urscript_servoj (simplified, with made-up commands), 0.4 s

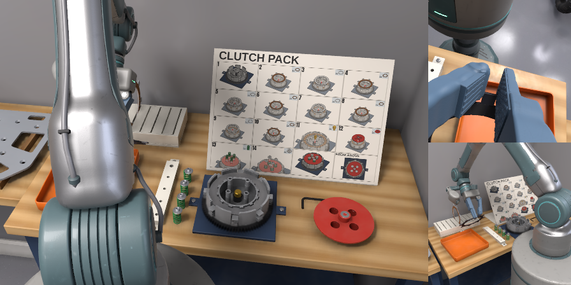R joints -33 37 102 12 83 10, 326 257 185, -67 -19 -72, -28 96 2, 12. Torso joints 258. Camera -203 -259 754, 70 33 -64, 43 -90 0
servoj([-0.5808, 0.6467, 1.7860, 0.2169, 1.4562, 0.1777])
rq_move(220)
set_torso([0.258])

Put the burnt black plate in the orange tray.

servoj([-0.6851, 0.7035, 1.6859, 0.2984, 1.4756, 0.2535])
rq_move(255)
